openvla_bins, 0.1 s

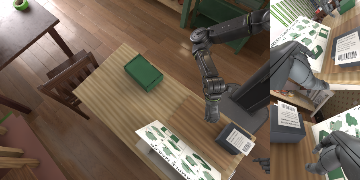R 375 134 909, 11 38 92, 7 92 -38, 15, tips 13 20 105, 13 58 106, 6 37 62, -8 34 56, -18 33 50. L 561 319 812, -19 32 93, 96 24 12, 42, tips 13 -1 105, 12 -75 106, 5 -36 62, -9 -34 56, -18 -33 50. Base. Camera 1071, -11 -38 -92

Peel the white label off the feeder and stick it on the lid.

128 128 128 128 128 128 46 128 128 128 128 128 128 128 128 128 128 128 128 128 128 128 130 128 131 132 124 134 88 128 125 128 128 132 128 128 128 128 128 128 128 128 128 128 128 128 128
